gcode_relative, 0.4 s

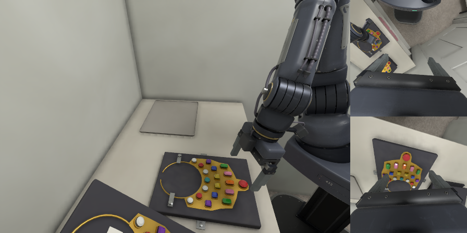R 385 -251 116, 20 -12 -97, 51 86 0, 110. L 376 31 466, 0 0 -100, 0 100 0, 110. Base. Camera 722 -117 518, -50 -65 -57, -77 64 -5

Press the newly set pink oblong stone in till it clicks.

T1 G91 G1 X-10.2 Y1.7 Z9.5 A-1.3 B-2.4 C-13.8 S110.0
